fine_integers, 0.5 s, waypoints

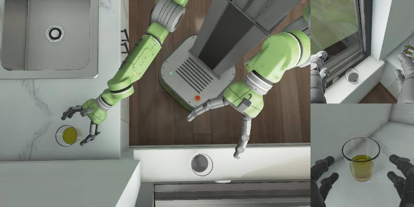R 716 -144 71, 90 -12 -42, -14 -99 0, 103, tips 19 -60 147, 18 59 147, -18 59 147, -18 -57 147. L 414 193 370, 84 13 -52, 9 -99 -10, 126, tips 18 74 147, 18 -74 147, -18 -74 147, -18 74 147. Camera 527 82 1016, -9 -8 -99, -70 72 1
71605,-14353,7073,25862,-1797,16481,10287,1860,-5995,14681,1842,5892,14696,-1842,5887,14694,-1842,-5690,14668,41434,19259,37045,-26311,-387,-14616,12610,1842,7401,14657,1842,-7408,14653,-1842,-7408,14653,-1842,7409,14653

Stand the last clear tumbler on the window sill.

75947,-14966,4261,25846,-1718,16490,8932,1859,-5310,14679,1842,5140,14691,-1842,5136,14688,-1842,-4746,14663,41440,19259,37042,-26309,-385,-14621,12610,1842,7401,14657,1842,-7409,14653,-1842,-7409,14653,-1842,7409,14653
